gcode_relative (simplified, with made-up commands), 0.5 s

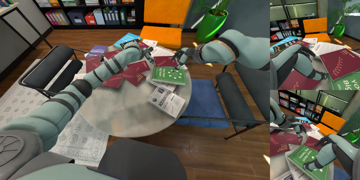R 557 -72 930, -5 42 -90, 99 12 0, 41, tips 13 3 104, 13 76 105, 5 37 63. L 686 47 841, 19 -60 -78, -95 -31 0, 41, tips 13 -3 104, 13 -76 105, 5 -36 62. Base. Head 13 46. Camera 188 18 1264, 49 16 -86, 22 -97 -5

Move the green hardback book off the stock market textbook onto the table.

T1 G91 G1 X1.3 Y-1.2 Z-0.3 A0.4 B0.6 C-1.0 S40.6
T2 G91 G1 X-0.1 Y-0.4 Z-5.0 A0.0 B0.0 C0.0 S40.5
